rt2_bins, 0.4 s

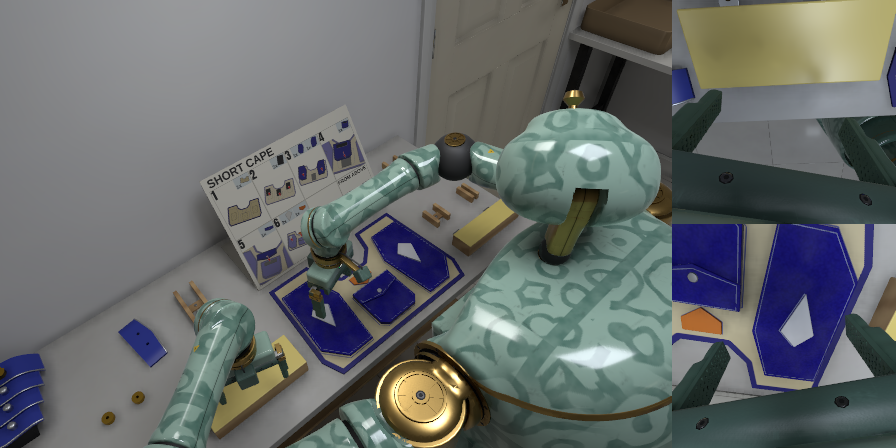R 436 114 905, 1 0 -100, -39 92 0, 108. L 372 358 915, -1 0 -100, -27 -96 0, 110. Base. Camera -51 420 1746, 56 -38 -74, -63 -78 -8

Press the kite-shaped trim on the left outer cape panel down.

0 100 101 148 128 128 128 0 128 128 128 128 128 128 0 128 128 128
